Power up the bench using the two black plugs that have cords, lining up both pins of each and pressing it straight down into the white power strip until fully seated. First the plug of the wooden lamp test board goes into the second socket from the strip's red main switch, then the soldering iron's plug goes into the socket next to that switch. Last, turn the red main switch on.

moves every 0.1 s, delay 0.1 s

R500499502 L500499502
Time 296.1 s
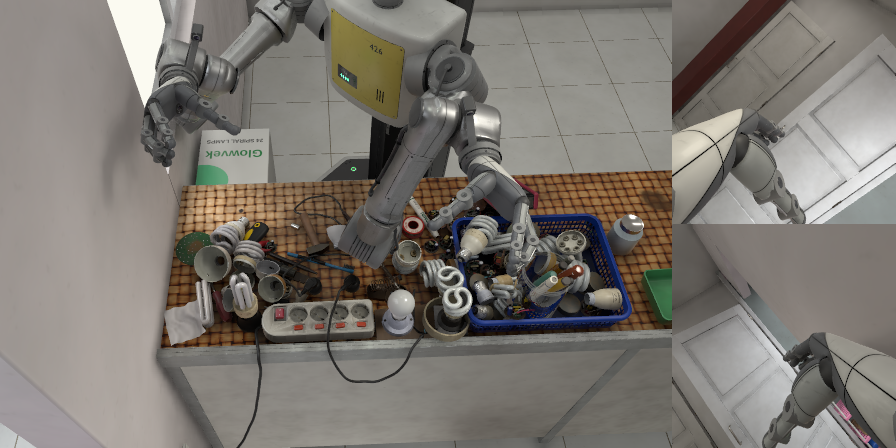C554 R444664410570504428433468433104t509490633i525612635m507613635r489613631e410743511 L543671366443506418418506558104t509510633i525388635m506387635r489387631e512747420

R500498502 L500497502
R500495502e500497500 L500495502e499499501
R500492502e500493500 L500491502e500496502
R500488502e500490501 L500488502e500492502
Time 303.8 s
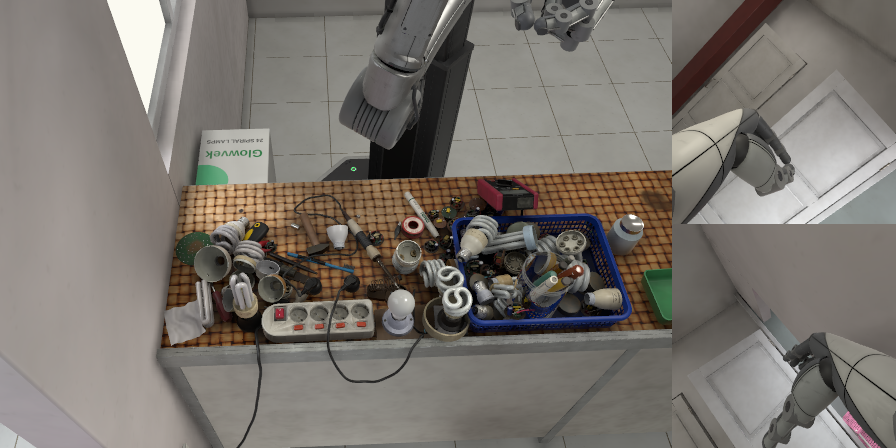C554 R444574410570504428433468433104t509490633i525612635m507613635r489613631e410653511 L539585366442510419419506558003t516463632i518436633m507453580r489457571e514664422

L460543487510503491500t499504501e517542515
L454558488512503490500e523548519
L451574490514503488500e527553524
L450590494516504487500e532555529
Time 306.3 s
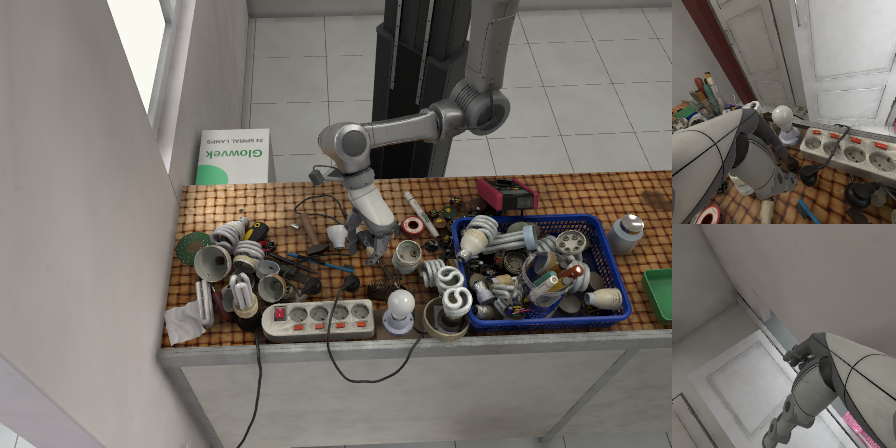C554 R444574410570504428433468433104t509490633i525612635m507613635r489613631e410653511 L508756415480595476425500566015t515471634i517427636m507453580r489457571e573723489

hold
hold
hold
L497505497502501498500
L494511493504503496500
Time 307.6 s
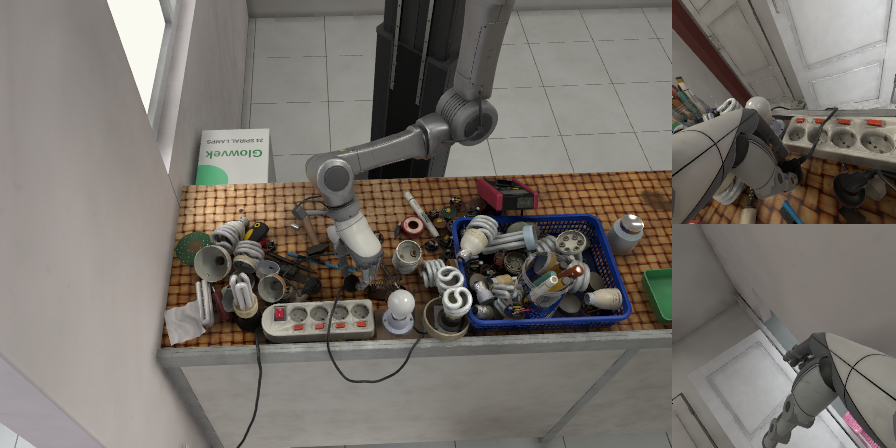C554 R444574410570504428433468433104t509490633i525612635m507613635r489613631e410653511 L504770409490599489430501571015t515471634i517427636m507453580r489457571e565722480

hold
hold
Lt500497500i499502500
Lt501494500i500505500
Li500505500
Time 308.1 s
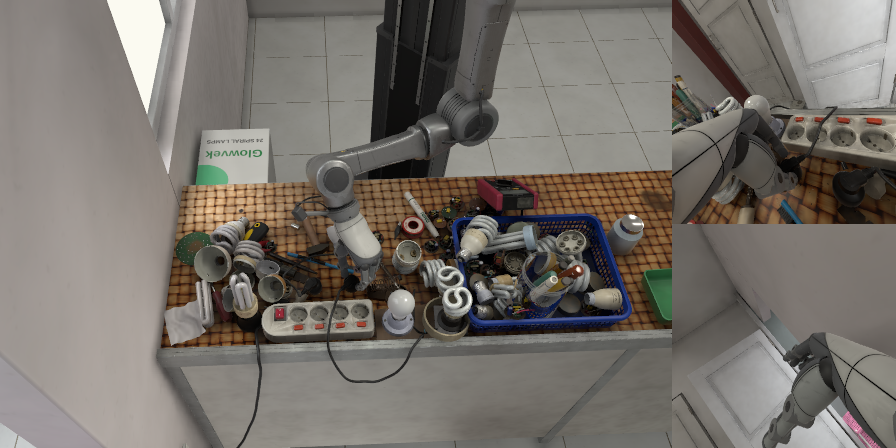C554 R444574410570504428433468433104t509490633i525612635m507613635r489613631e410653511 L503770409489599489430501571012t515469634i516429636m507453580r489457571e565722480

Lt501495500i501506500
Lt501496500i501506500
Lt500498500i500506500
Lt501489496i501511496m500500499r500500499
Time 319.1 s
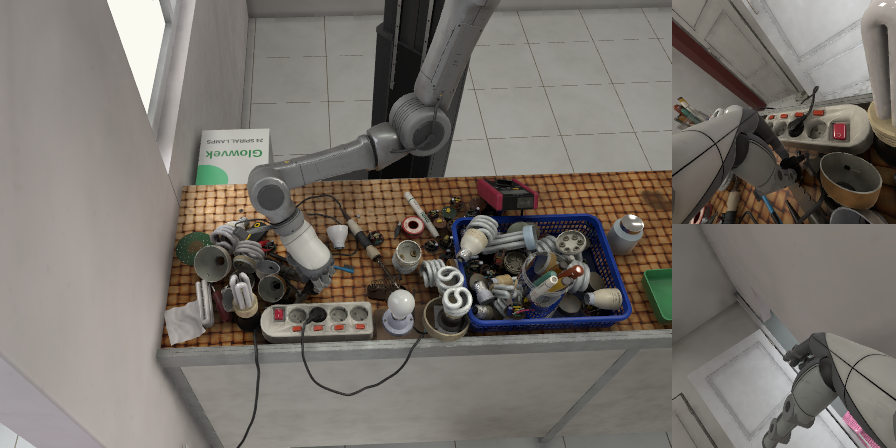C554 R444574410570504428433468433104t509490633i525612635m507613635r489613631e410653511 L482770406505600504429501571006t516466634i517434636m507453580r489457571e538715467

Lt502484495i503516494m500500498r500500498
Lt503473489i505526488m500500496r500500497
L500497501t503469487i505529486r500500497
L500489501t503469487m500500497r500500497
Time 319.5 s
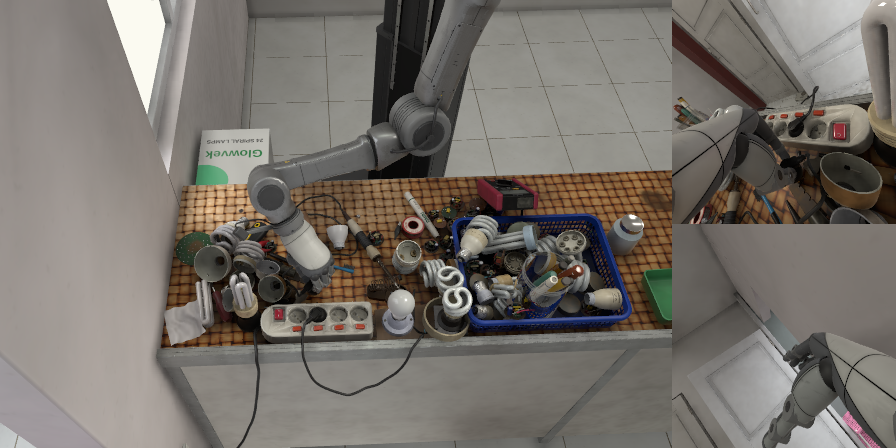C554 R444574410570504428433468433104t509490633i525612635m507613635r489613631e410654511 L482770406505600504429501571003t516464634i517436635m507453576r489457569e538715467

L500478501t503469487i505529486m500500497r500500497
L500467500499500500500t503470487m500500497r500500497
L499462496498500501500t503470487m500500497r500499497
L495471482495499505500t503470487m500500497r500499497
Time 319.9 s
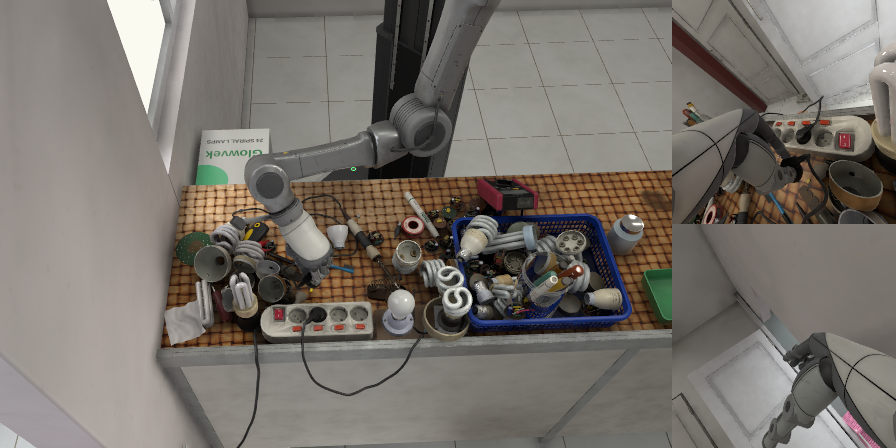C554 R444574410570504428433468433104t509490633i525612635m507613635r489613631e410654511 L482758406504600503429501571003t516464634i518436635m507453573r489456565e538714466

L491485470491498509500t503470487m500500497r500499497e499493484
L490496467490498510500t504470487m500500497r500499497e500494485
L491502472491498509500t504470487m500499497e499495489
L495508484494499506500t504470487r500499499
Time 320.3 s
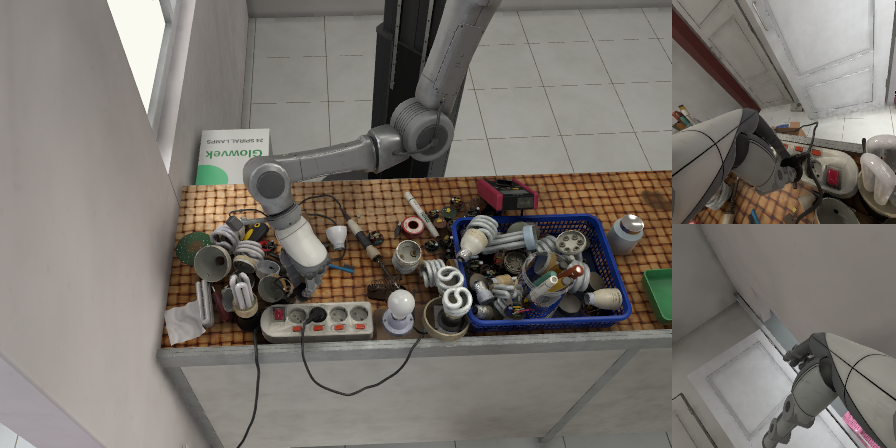C554 R444574409570504428433468433104t509490633i525612635m507613635r489613631e410654511 L477755392492599490427501569003t516464634i518436635m507453569r489455561e538712460

L499511494t504470487m500499499r500498499
L500508500t504470487
Lt504470487
Lt504470487
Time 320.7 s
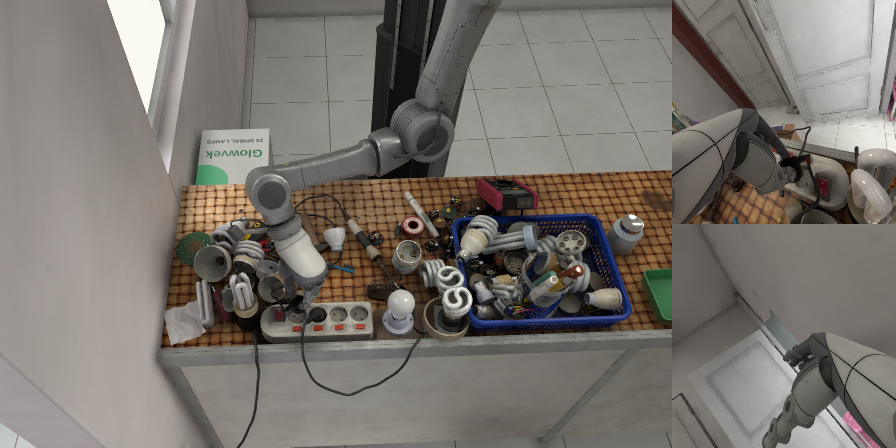C554 R444574410570504428433468433104t509490633i525612635m507613635r489613631e410653511 L476759391490599488427501569004t516464634i518436635m507452568r489453560e538712460

L501499501t504470487
Lt504470487
Lt504470487
Lt504470487
Lt504470487
L500499501t505470487
L499503499499498501500t505470487
L498508498498495501500
L498510499498495501500
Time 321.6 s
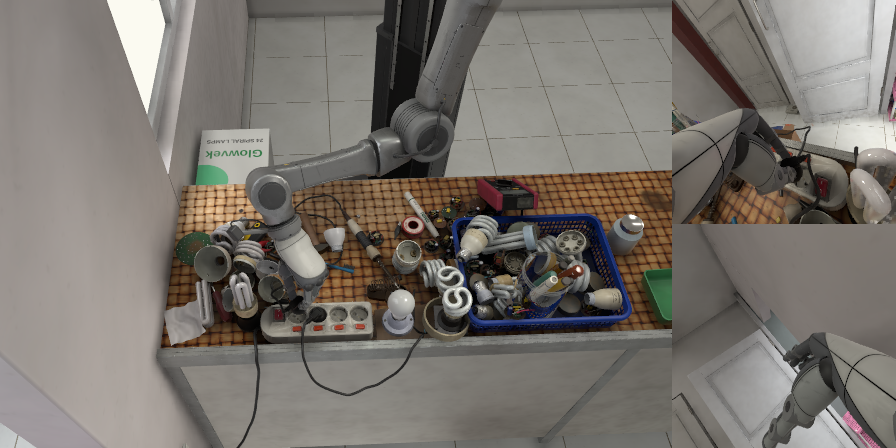C554 R444574410570504428433468433104t509490633i525612635m507613635r489613631e410653511 L476760390489599487426501567004t516464634i518436635m507452568r489453560e537712461

L498510499
L499509500499499501500
L500508501
L501507501
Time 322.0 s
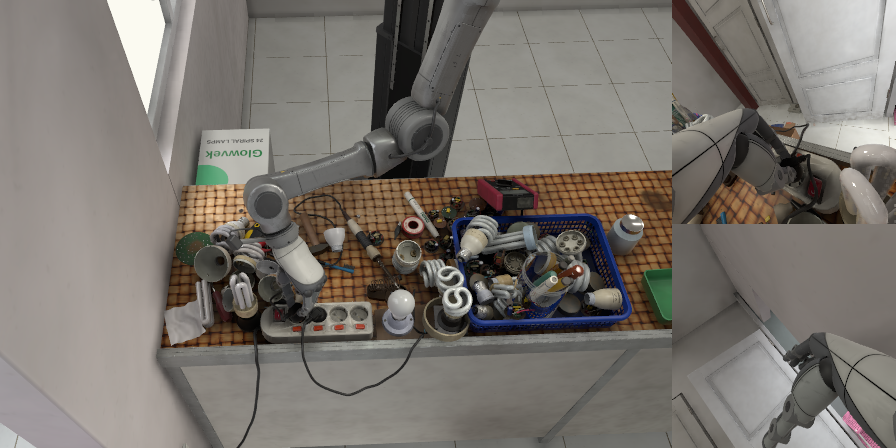C554 R444574410570504428433468433104t509490633i525612635m507613635r489613631e410653511 L475765389489598485423501564004t516464634i518436635m507452568r489453560e535712461

L501505501
L500503501
hold
hold
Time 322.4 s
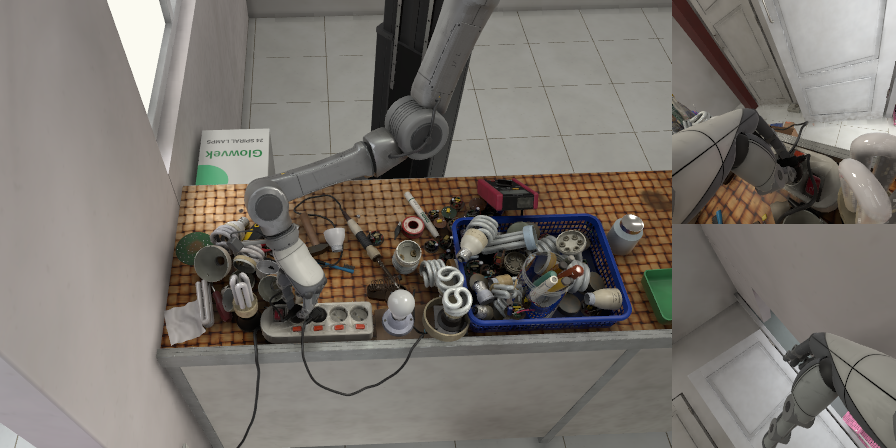C554 R444574410570504428433468433104t509490633i525612635m507613635r489613631e410654511 L475766389488598484423501564004t516464634i518436635m507452568r489453560e535712461

hold
L501501501
L502499501
hold
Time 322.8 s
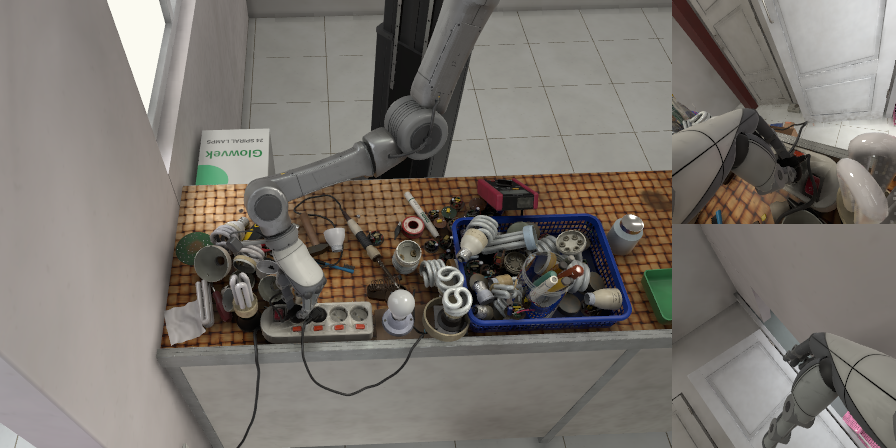C554 R444574410570504428433468433104t509490633i525612635m507613635r489613631e410654511 L475766389489598485423501564004t516464634i518436635m507452568r489453560e535712462

L502500501
L501500502
L500500502
L499500501
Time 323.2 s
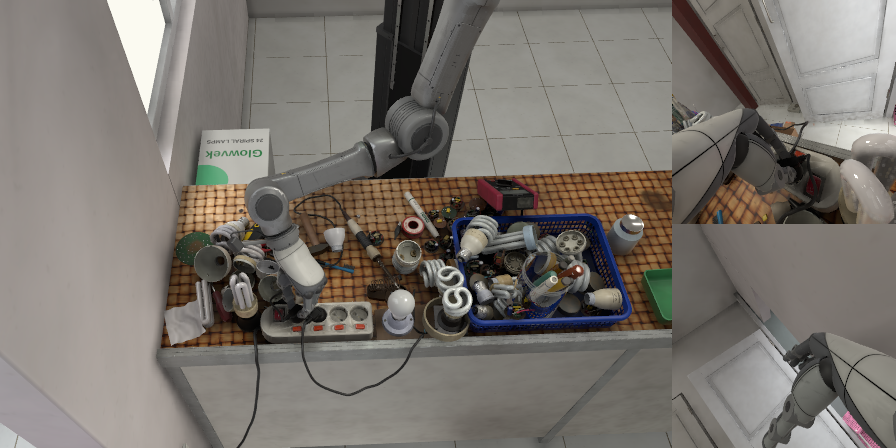C554 R444574410570504428433468433104t509490633i525612635m507613635r489613631e410653511 L475766390489598485423501564004t516464634i518436635m507452568r489453560e535712462

L499500500
L500499499
L501499498
L502498499
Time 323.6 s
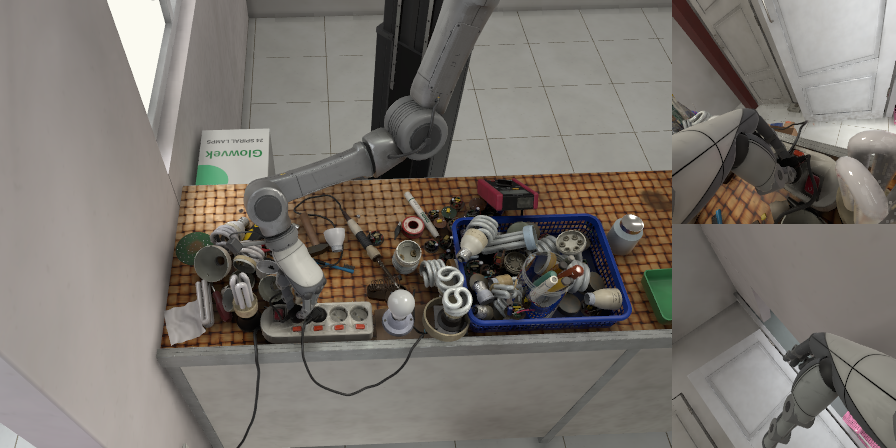C554 R444574409570504428433468433104t509490633i525612635m507613635r489613631e410653511 L475766389489598485423501564004t516464634i518436635m507452568r489453560e535712461

L503498501
L502499502t507469486
L501499503
L500499503
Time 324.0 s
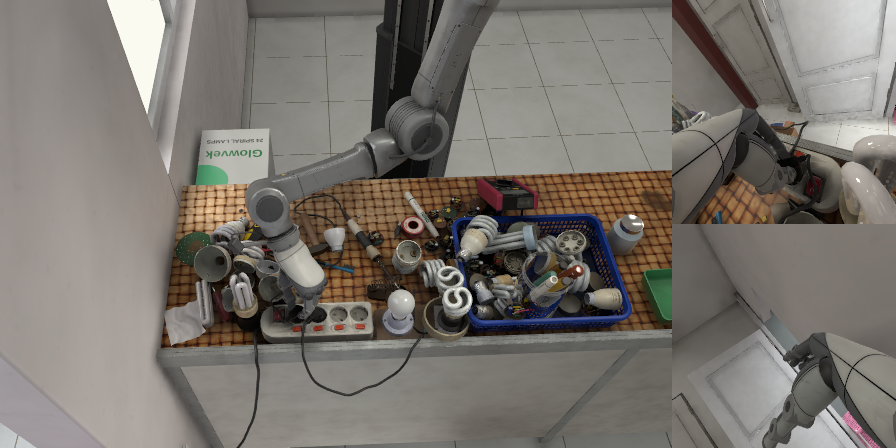C554 R444574410570504428433468433104t509490633i525612635m507613635r489613631e410653511 L476766389488598485423501564004t516463634i518436635m507452568r489453560e536712462

L499499503
L498499501t507470487
L498499500
L499499499t507470487
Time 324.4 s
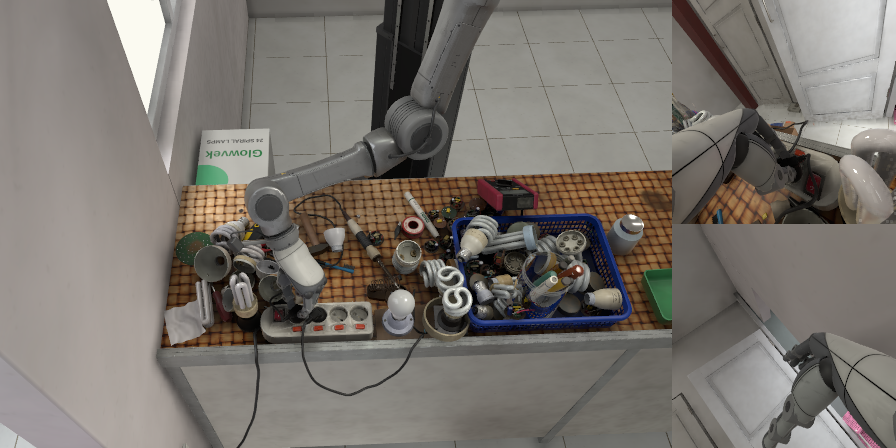C554 R444574410570504428433468433104t509490633i525612635m507613635r489613631e410653511 L475766389489598485423501564004t516463634i518436635m507452568r489453560e535712462

L501499498t507470486
L503499499t508470486
L503499500t508470486
L501499502t508470487
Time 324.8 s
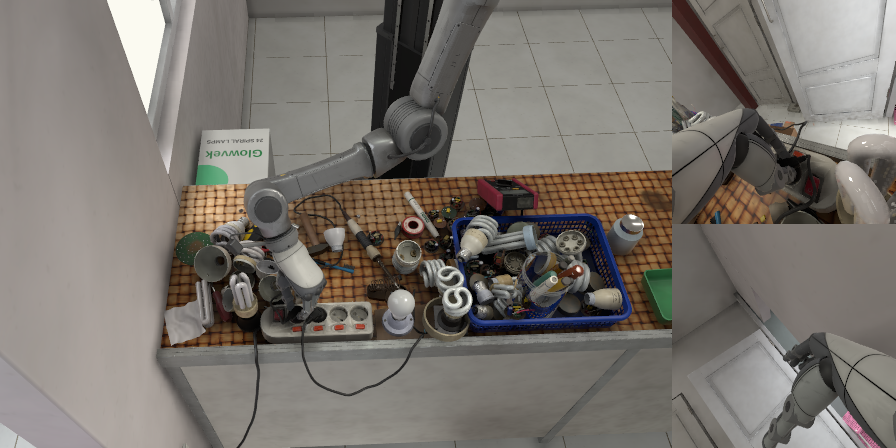C554 R444574410570504428433468433104t509490633i525612635m507613635r489613631e410653511 L475766389489598485423501564004t516463633i518436635m507452568r489453560e535712461

Lt508470487
L500500502t508470487
Lt508470487
L500500501t508470487
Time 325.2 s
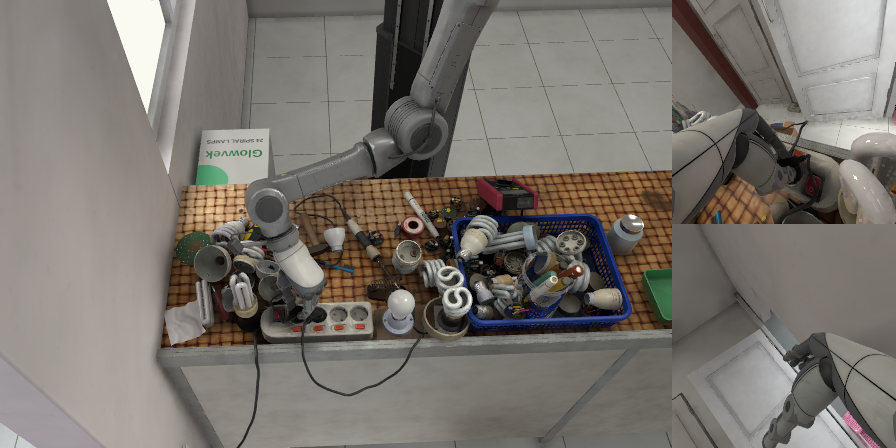C554 R444574410570504428433468433104t509490633i525612635m507613635r489613631e410653511 L475767389489598485423501564004t516463633i518436635m507452568r489453560e535712462

Lt508470487
Lt508470487
Lt508470487
L500500501t508470487
L500504501t508470487
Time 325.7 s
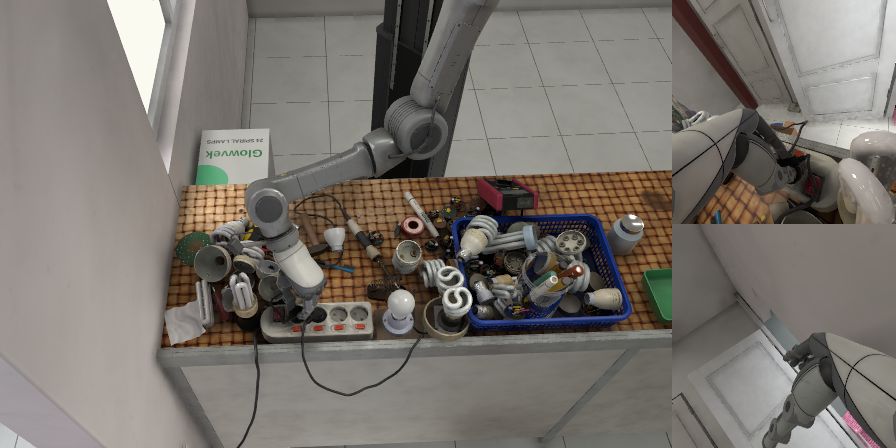C554 R444574410570504428433468433104t509490633i525612635m507613635r489613631e410654511 L475767389489598485423501564004t516463633i518436635m507452568r489453560e535712462

L500508501t509470487
L501510502t509470487
L502513502t509470487
L501512501t509470487
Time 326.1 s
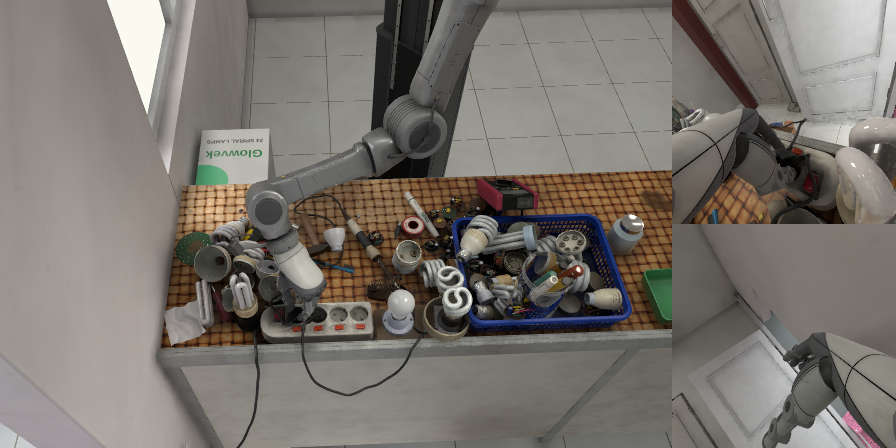C554 R444574410570504428433468433104t509490633i525612635m507613635r489613631e410654511 L475769389489598484423501564004t516463633i518436635m507452568r489453560e535712462

L501514501t503470488
L502516501t503470488
L502518501t503470488
L501516500t503470488
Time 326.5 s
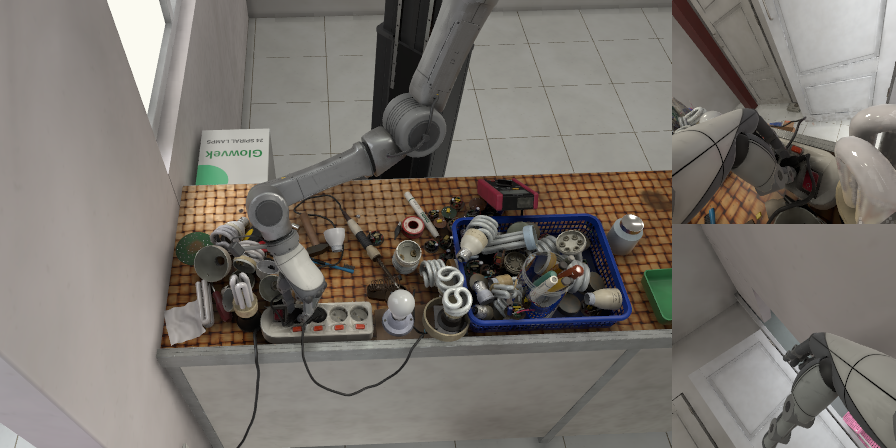C554 R444574411570504428433468433104t509490633i525612635m507613635r489613631e410654511 L475770389488598484423501564004t516463633i518436635m507452568r489453560e534711462

L501517500t503470488
Lt503470488
Lt503471488
L501512500t503471488
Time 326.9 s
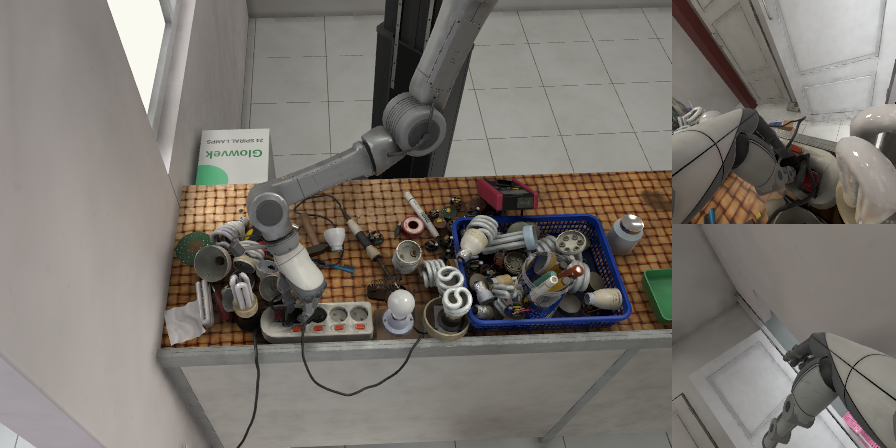C554 R444574411570504428433468433104t509490633i525612635m507613635r489613631e410654511 L475770389488598484423501564004t516463633i518436635m507452568r489453560e534711462

L501507500t503471488e501500497
L501502500t503470488
L501499500t503470488
L501498501t503470487
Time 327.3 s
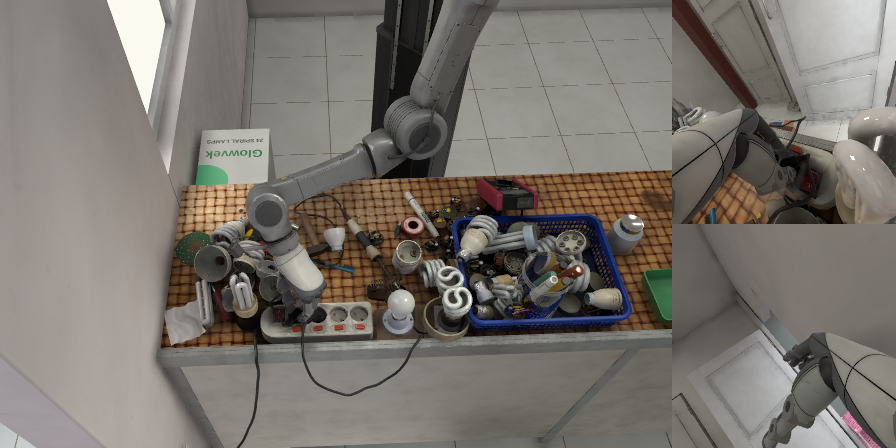C554 R443574409570504428433468433104t509490633i525612635m507613635r489613631e410654511 L475770389489598485423501564004t516464634i518436635m507452568r489453560e535712461

Lt503470487
Lt503470487
Lt503470487
Lt503470487
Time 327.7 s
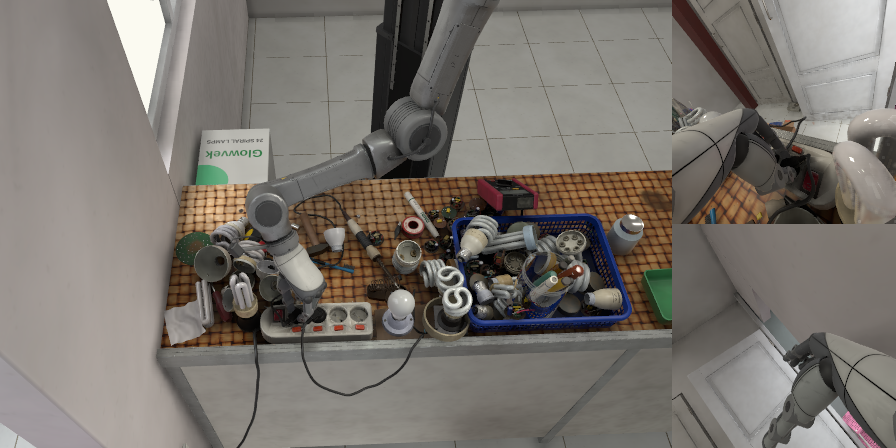C554 R444574410570504428433468433104t509490633i525612635m507613635r489613631e410653511 L475770389489598485423501564004t516464634i518436635m507452568r489453560e535712461

Lt503470487
Lt502484495i502516494
Lt500499500i500501500
Lt500501500i500499500
hold
Lt500500499i500500499
Lt500500499i500499500
Lt500502500i500498500
Li500498500
L501498501i500499500
L500497501
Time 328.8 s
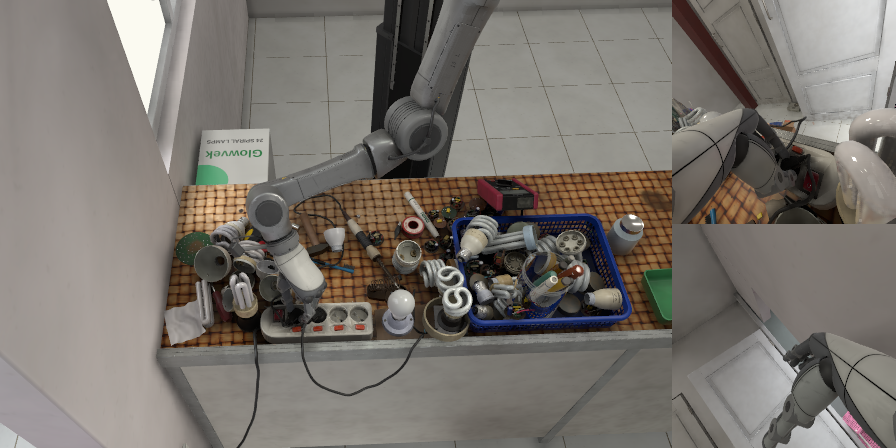C554 R444574410570504428433468433104t509490633i525612635m507613635r489613631e410653511 L475770389489598485423501564010t516468634i518432635m507452568r489453560e535712461

L500496501
L499494501m500500502r500501502
L500491502i499499500m500501506r500502506
L501487502m500500506r500503507
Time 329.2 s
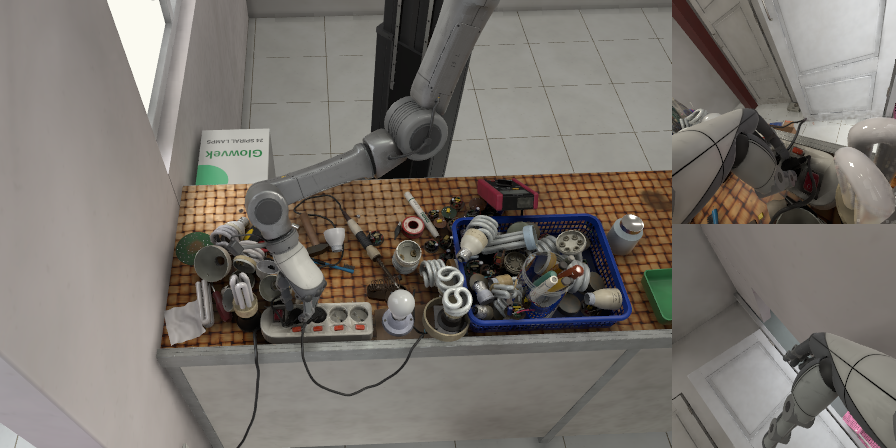C554 R444574410570504428433468433104t509490633i525612635m507613635r489613631e410653511 L475768389488598485423501564010t516468634i518432635m507452570r489454563e535712461

L501484501i499499500m500500504r500502507
L500480501499502500500m500500502r500501505
L499483501497505502500i499500500m500500502
L498491502494510503500m500500502r500500502
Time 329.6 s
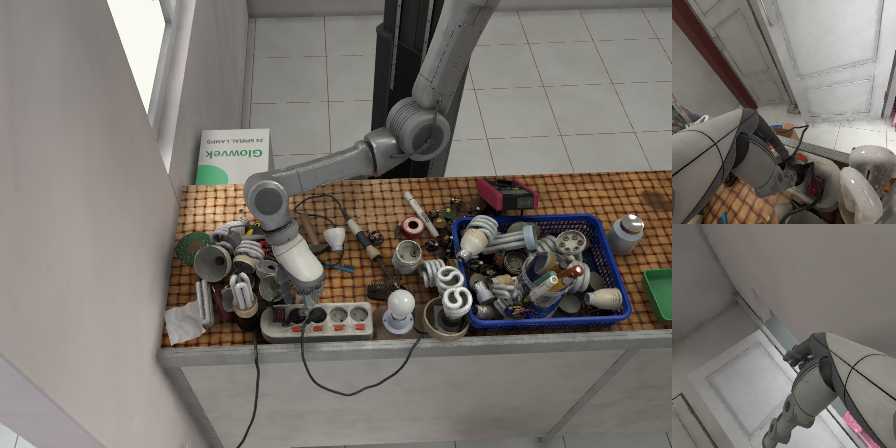C554 R444574410570504428433468433104t509490633i525612635m507613635r489613631e410654511 L475761389487598483426501567011t516468634i517430635m507453575r489456570e538713461

L497498503492513504500m500500502
L497500503490515505500m500500502e529504496
L497501503490515506500m499500502
L498501503491514505500m499500502
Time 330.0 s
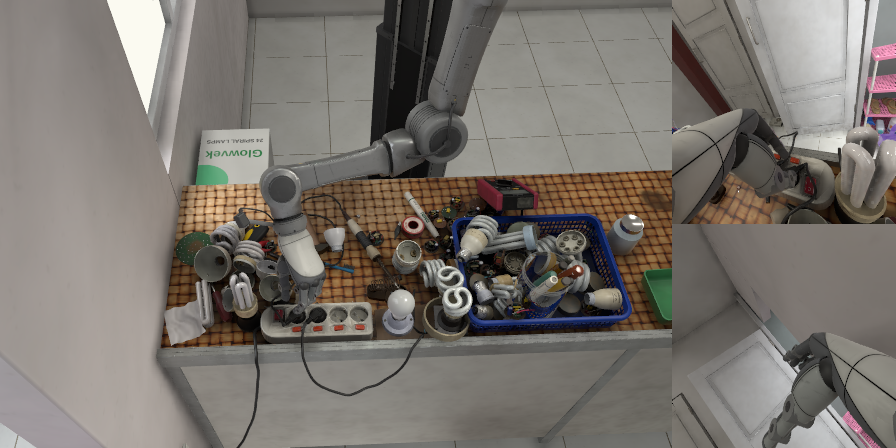C554 R444574410570504428433468433104t509490633i525612635m507613635r489613631e410653511 L473760390476594475440507580011t516468634i516430635m507453577r489456571e549715461

L498501502492512504500m500500502
L499500502494510504500m500500502
L499500502496507503500
Lm500500501
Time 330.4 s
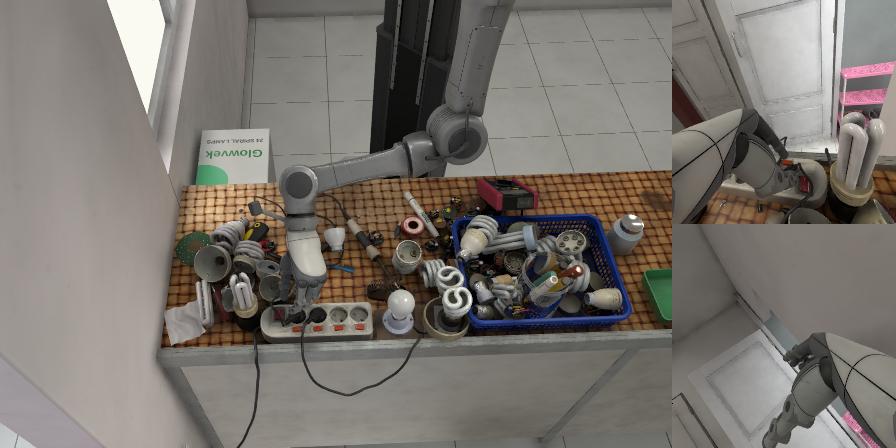C554 R444574410570504428433468433104t509490633i525612635m507613635r489613631e410653511 L472761390468590470452512587011t516468634i516430635m507453580r489456571e557716461

L500499501
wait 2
Lt500498500i500496501m500500501
Lt503485499i499474501m499498518r500501507
Lt508457490i503444491m497472548r499491536
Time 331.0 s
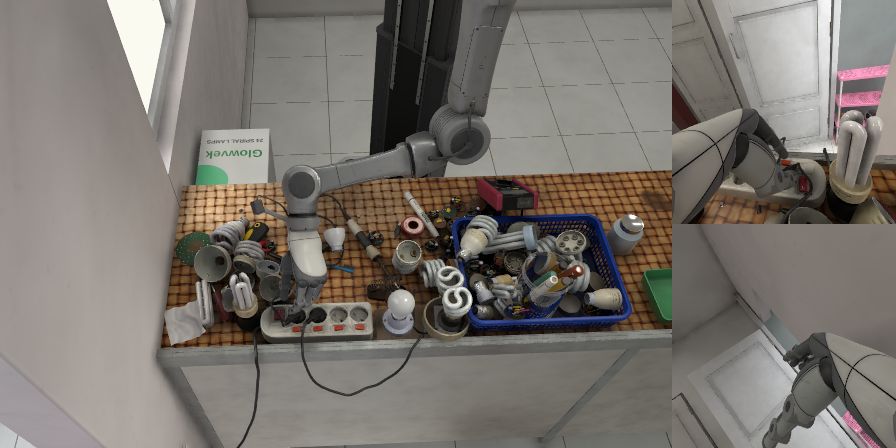C554 R444574409570504428433468433104t509490633i525612635m507613635r489613631e410653511 L472761390467590470453512587011t516467634i516427636m507453581r489456571e557716462

Lt512439474i508430475m495416547r495446557
Lt512445469i509451476m497387507r493399532
Lt507471480i509476482m501416480r493401493
Lt502491492i505492493
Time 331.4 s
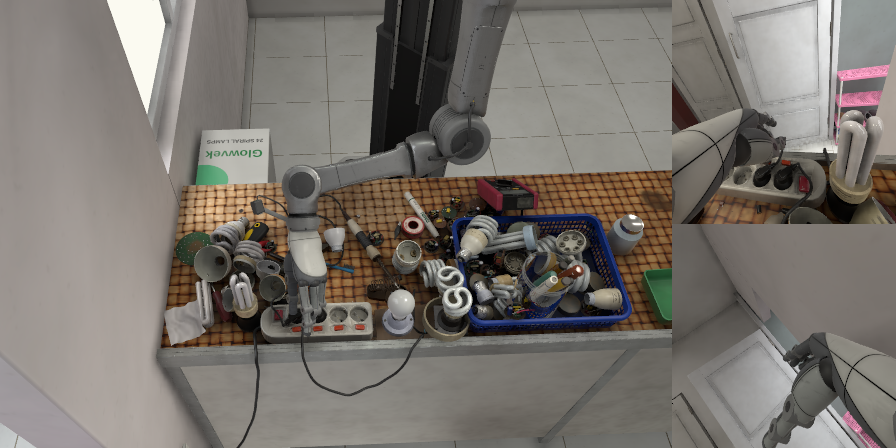C554 R444574409570504428433468433104t509490633i525612635m507613635r489613631e410653511 L472761390467590470453512587034t528403609i524354614m502353626r483378628e557716462

Li502501501m502494494r499484488
Lt499507502i494524519m500524516r500506505
Lt497522498i490559529m499575521r502547523
Lt495541488i492583520m501606485r506594503
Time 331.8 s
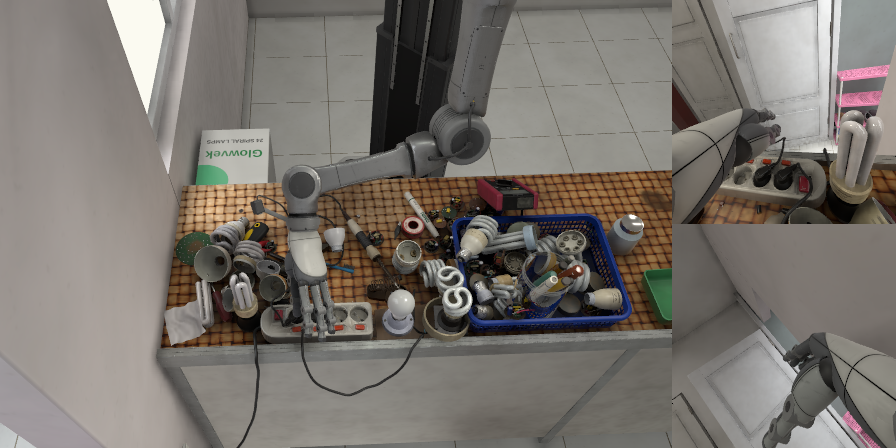C554 R444574410570504428433468433104t509490633i525612635m507613635r489613631e410653511 L472761390467590470453512587027t529402606i524365623m504353625r481353614e557716462

Lt494546483i498568505m503582453r508593461
Lt497529482i502541497m502536454r506556446
Lt500509489i501517496
Lt500504496i500506498m500502492
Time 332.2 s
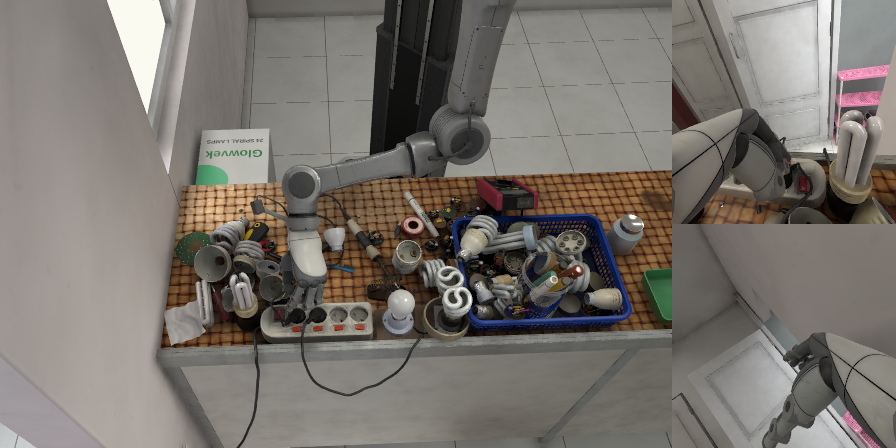C554 R444574410570504428433468433104t509490633i525612635m507613635r489613631e410653511 L472761390467590470453512587000t523449589i519443636m506452586r489456581e557716462

Lt500502499i500504499m500500495r500500494
L499503501i499500500r500499495
L497512501i500499500e495499496
L495518501500501500500e492498496
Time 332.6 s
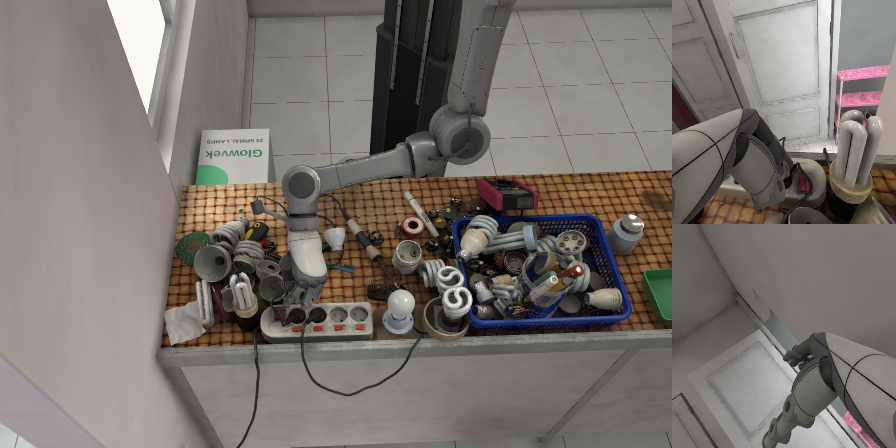C554 R444574410570504428433468433104t509490633i525612635m507613635r489613631e410654511 L471762390467590470453512587000t523452587i518448635m506453580r489457572e557716461

L494519500
L494515498i500501500
L494509496501500500500i500502500
L493504496i500501500
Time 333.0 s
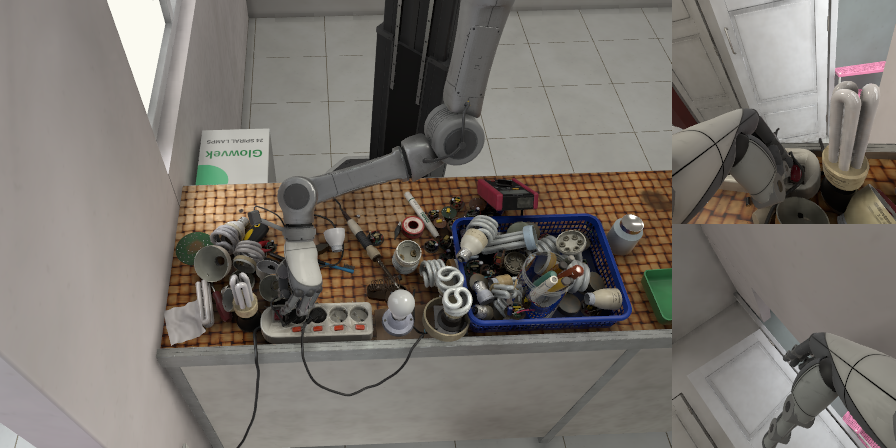C554 R444574409570504428433468433104t509490633i525612635m507613635r489613631e410653511 L469770389467590471453512588000t523452587i519449634m506453580r489457571e553715461

L495505497i500499500
L497509498
L498512499
R499500499 L497515499i499494502
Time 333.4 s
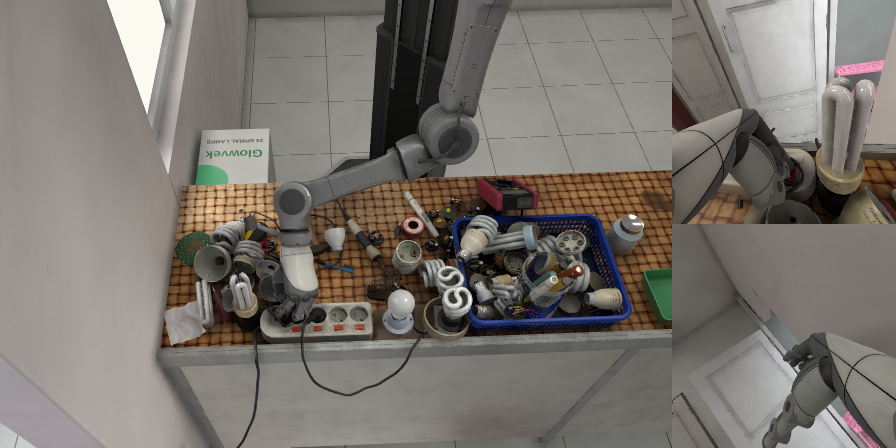C554 R444574410570504428433468433104t509490633i525612635m507613635r489613631e410654511 L467771388467590471453511588000t522453587i519451633m506453580r489457571e550715460

L498516500
L499517501
hold
hold
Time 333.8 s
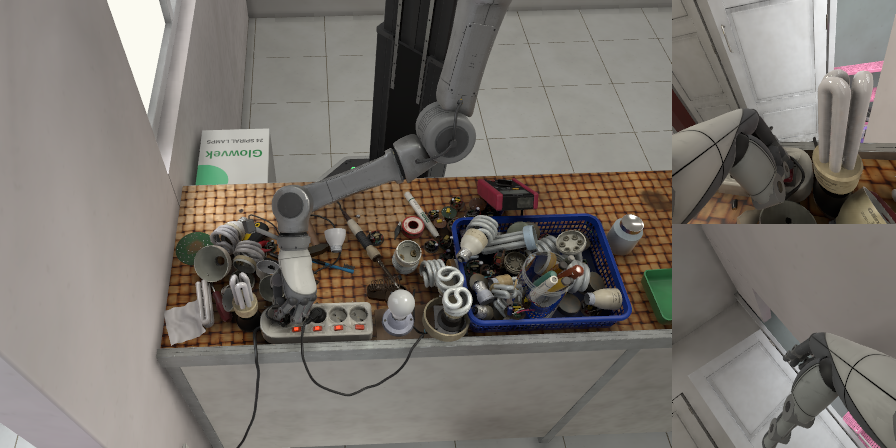C554 R444573410570504428433468433104t509490633i525612635m507613635r489613631e410653511 L466772387467589470453512588000t522453587i519451634m506453580r489457571e549714460

hold
L501504502
L504494504i498494502
L509480509i498494502e515503501
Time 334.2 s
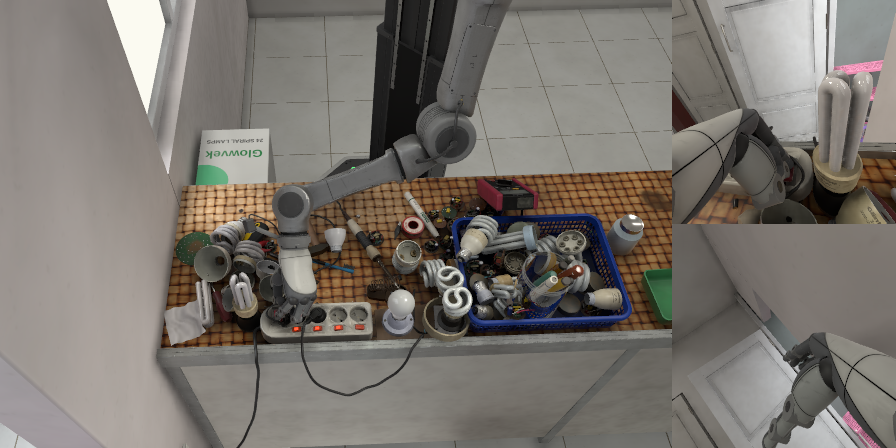C554 R443574409570504428433468433104t509490633i525612635m507613635r489613631e410654511 L466771388467590471454511588000t522452587i519448635m506453580r489457571e550715460

L515466515e522503502
L517457519
R503497505 L517454518i500502499
L514456517i501503499
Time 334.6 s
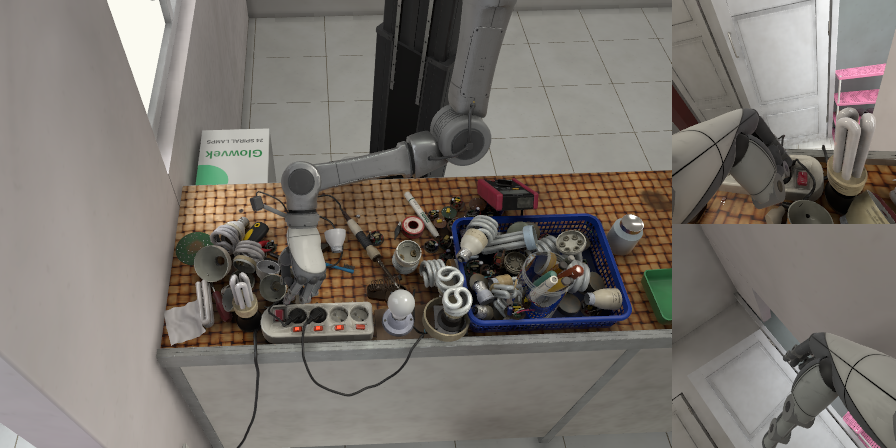C554 R444573410570504428433468433104t509490633i525612635m507613635r489613631e410653511 L473755394467590471453511588000t523452587i518446635m506453580r489457571e560717462

L512461515e510500501
L509468512e507499498
R500500501 L508475509
L505485506
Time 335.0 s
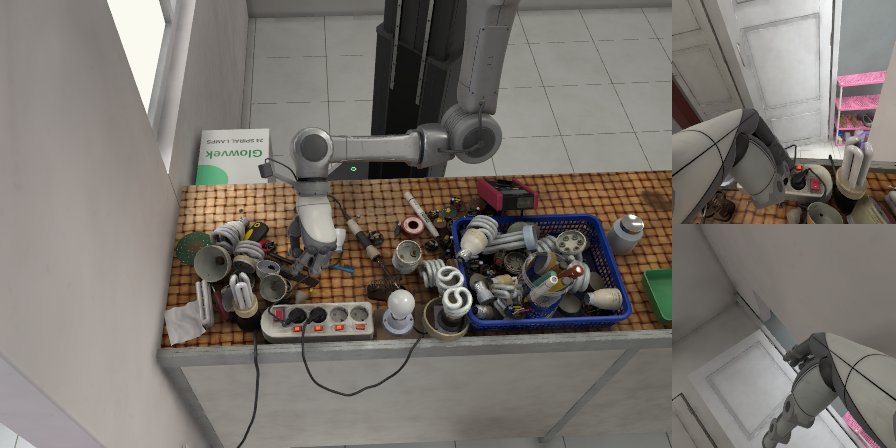C554 R443574409570504428433468433104t509490633i525612635m507613635r489613631e410653511 L477743399467590471454511588000t522452587i519449634m506453580r489457571e563717463

hold
hold
hold
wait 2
Lt500500502i499495502m500500501
